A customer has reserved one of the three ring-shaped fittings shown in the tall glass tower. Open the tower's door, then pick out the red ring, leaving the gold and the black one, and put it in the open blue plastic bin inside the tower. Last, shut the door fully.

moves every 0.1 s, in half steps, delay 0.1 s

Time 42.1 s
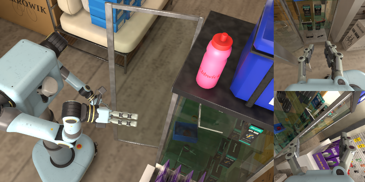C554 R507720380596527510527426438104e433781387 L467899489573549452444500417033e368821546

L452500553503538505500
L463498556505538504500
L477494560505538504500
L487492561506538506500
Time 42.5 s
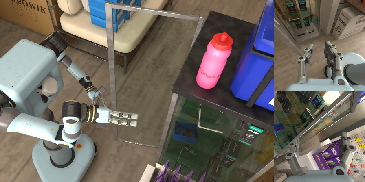C554 R507720380596527509527426438104e433781387 L454899502552553433421500438033e374811563

L499488561507538505500
L509486562506536503500
L516482560506536503500
L523480559506536503500
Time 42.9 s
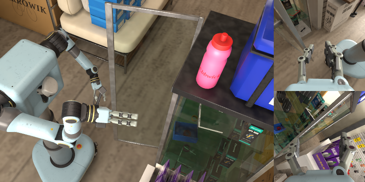C554 R507720380596527509527426438104e433781387 L452897515530558424407499463033e388802576

L529476557506536503500
L535470556506536503500
L539466551505538501500
L542462545505538501500
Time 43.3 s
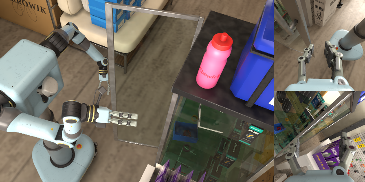C554 R507720380596527509527426438104e433781387 L458892528507562422401498490033e405795582

L547456533504536500500
L551452524503536501500
L553448511502538499500
L552444502502538499500
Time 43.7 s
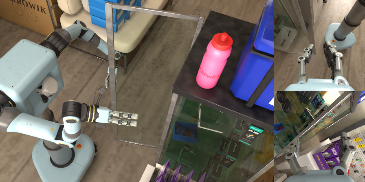C554 R507720380596527509527426438104e433781387 L467884535487564424401497514033e418792582

L552440493500536500500
L547442486500532500500
L538454485499526498500
L523470484499518498500
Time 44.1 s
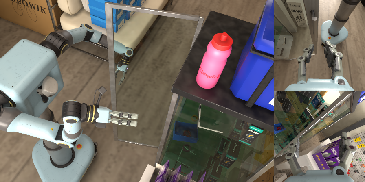C554 R507720380596527509527426438104e433781387 L480870535466565432410497543033e429795577

L503492477
L486508469498502501500
L476518463
L477518460
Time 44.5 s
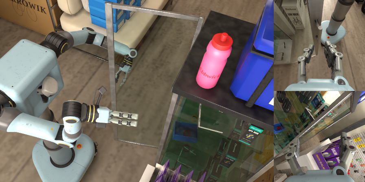C554 R507720380596527509527426438104e433781387 L481867531460565435414498551033e431798574

L480516465
L482514473
L485510479
L491506484
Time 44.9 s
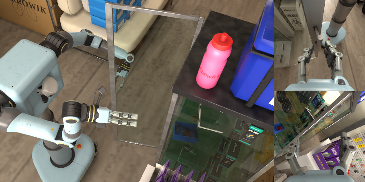C554 R507720380596527509527426438104e433781387 L477871523460564435414498550033e428802573

L495502491
hold
hold
hold
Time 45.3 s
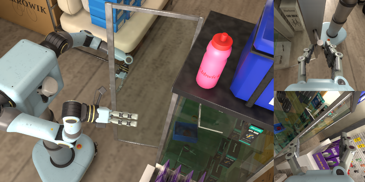C554 R507720380596527509527426438104e433781387 L476872521460564435414498550033e427803573

L500500500500500500467
hold
hold
hold
hold
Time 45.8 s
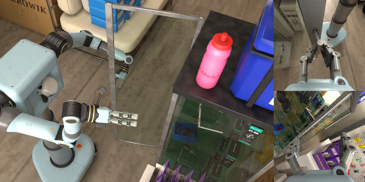C554 R507720380596527509527426438104e433781387 L476872521460564435414498550012e427803573

hold
hold
hold
L498498492
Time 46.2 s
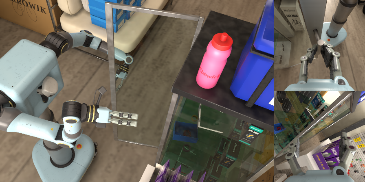C554 R507720380596527509527426438104e433781387 L476872521461564434413498550012e427803573

L495496475498500497500
L492496458
L491496449
L491496438497500499500
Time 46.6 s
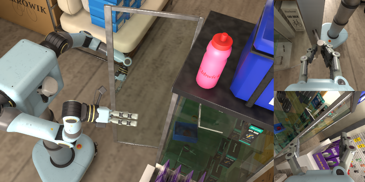C554 R507720380596527509527426438104e433781387 L474872515462565434413499550012e426804572

L492496423497498499500
L494496411499496498500
L498496402498494497500
L504498396496492498500
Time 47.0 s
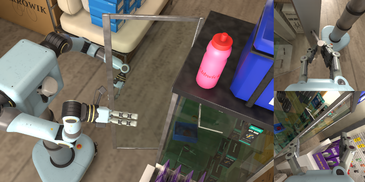C554 R507720380596527509527426438104e433781387 L472872498463565434412498548012e423812566

L507498394496492498500
L515498394498490497500
L520498396498488497500
L525498397498484497500
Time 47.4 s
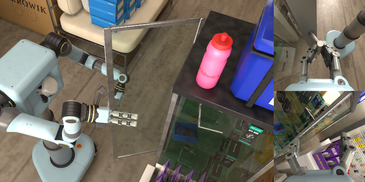C554 R507720380596527509527426438104e433781387 L474872475468565431409499541011e421824551

L532498396498482497500
L538500399498482497500
L542500401498480497500
L548500404498476497500
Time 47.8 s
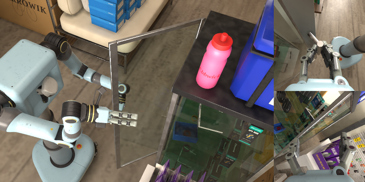C554 R506720380596527509527426438104e433781387 L480872452477565427404499529011e421833530

L552500407498474497500
L559500410500474496500
L562500413500472496500
L567500417500470496500
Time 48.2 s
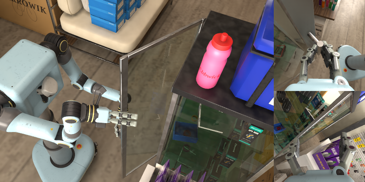C554 R506720380596527509527426438104e433781387 L491872432492564424400498510011e423836510

L571500419500468496500
L573500427500466496500
L571500435500466496500
L567500444500466496500
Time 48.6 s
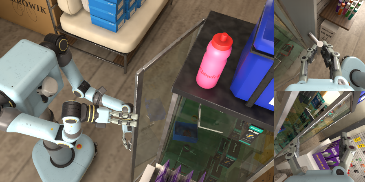C554 R507720379596527509527426438104e433781387 L506872414509565424401498487011e428833494

L563500454500468496500
L557500462500472496500
L550500471500474496500
L546500475500476496500
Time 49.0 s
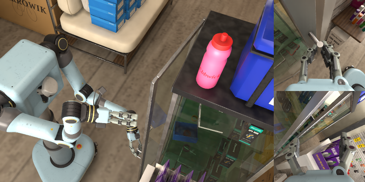C554 R507720379596527509527426438104e433781387 L518872403524565428406498467011e434829483

L542500480500478496500
L537500483500480496500
L532500488500482496500
L529500490500486496500
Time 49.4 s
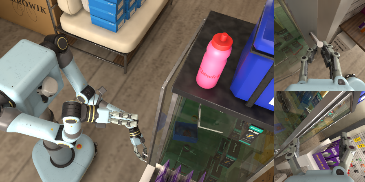C554 R507720379596527509527426438104e433781387 L526872398534565432411498454011e438825477

L526500494501490495500
L518500499
L509500504
L504500507502498496500
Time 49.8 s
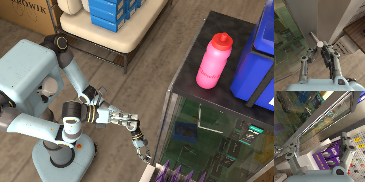C554 R507720379596527509527426438104e433781387 L530872396538564434414498449010e442822474

hold
hold
L500500504
L498498501502498496514
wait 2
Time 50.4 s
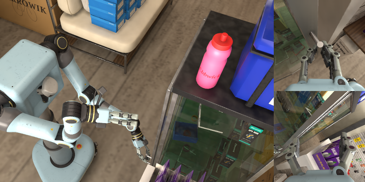C554 R507720380596527509527426438104e433781387 L530872396538565434414498449011e441822474

L498502501501500497500
L498498504
L490486515
L482472529500500500508
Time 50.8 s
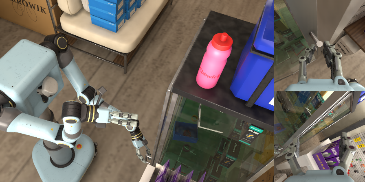C554 R507720379596527509527426438104e433781387 L530871396539564435414500448025e441822474

L472458544500502500500
L469446558500506500540
L472444563500514500500
L477450560498518501540
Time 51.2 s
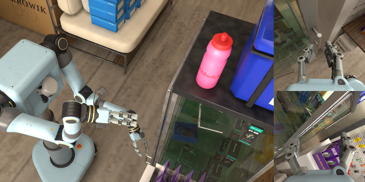C554 R507720379596527510527426438104e433781387 L526864403539565434414500449035e433828480

L483464547498518501533
L489476532500514500500
L493488516
hold
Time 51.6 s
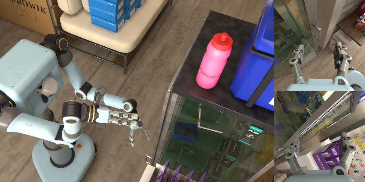C554 R507720380596527510527426438104e433781387 L521854416531564430408500460084e433831489

hold
hold
hold
hold
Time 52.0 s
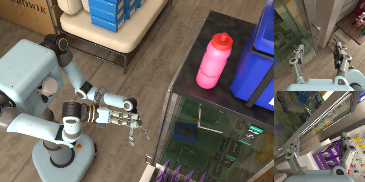C554 R507720380596527509527426438104e433781387 L521854416530564430408500461084e433831490

hold
hold
hold
hold
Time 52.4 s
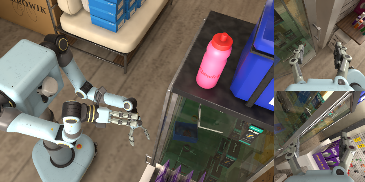C554 R507720380596527509527426438104e433781387 L521854416530564430408500461084e433831490

done
